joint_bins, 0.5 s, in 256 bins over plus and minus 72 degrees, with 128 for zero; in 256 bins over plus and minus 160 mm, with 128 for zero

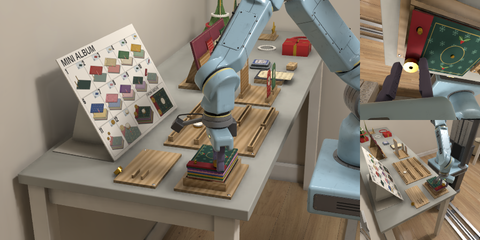R joints -23 32 35 106 -39 57 -152, 379 362 67, 0 0 -100, 46 -89 0, 33. Torso joints 418. Camera 28 1584 683, 32 -87 -38, -94 -33 -2

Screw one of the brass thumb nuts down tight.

124 126 122 129 135 125 155 69 128
